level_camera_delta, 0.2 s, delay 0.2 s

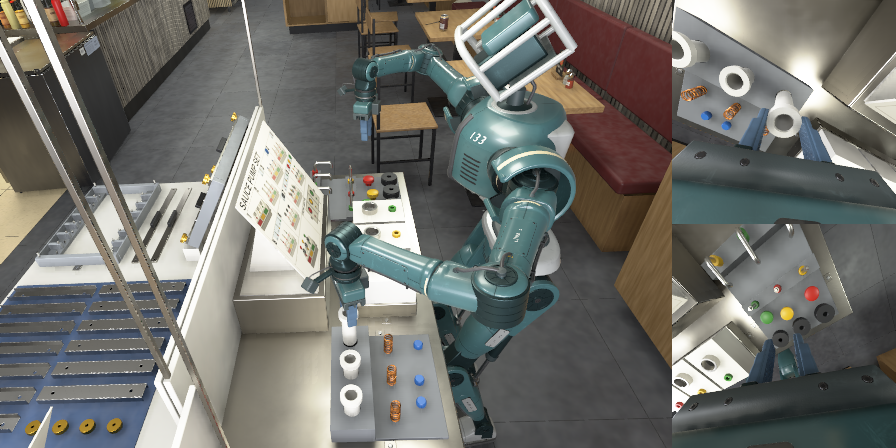R 61 650 1311, 0 100 0, 35 0 94, 27. L -17 762 661, 0 100 0, -29 0 96, 43. Base. Camera 913, -4 61 79, 100 6 0

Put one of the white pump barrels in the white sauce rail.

R500500500 L508421544500499499490
